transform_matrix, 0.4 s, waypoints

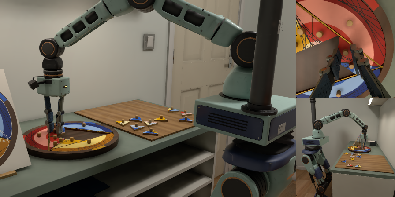R 568 336 45, 0 0 -100, 93 38 0, 24. Base. Camera -410 918 410, 66 -72 -22, -73 -68 4
matrix: -0.379 0.925 -0.001 0.568 0.925 0.379 -0.003 0.336 -0.003 -0.002 -1.000 0.045; gripper: 0.024
base: 0.000 0.000 0.000

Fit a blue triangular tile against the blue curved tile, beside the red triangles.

matrix: -0.363 0.932 0.001 0.556 0.932 0.363 -0.003 0.304 -0.003 -0.001 -1.000 0.078
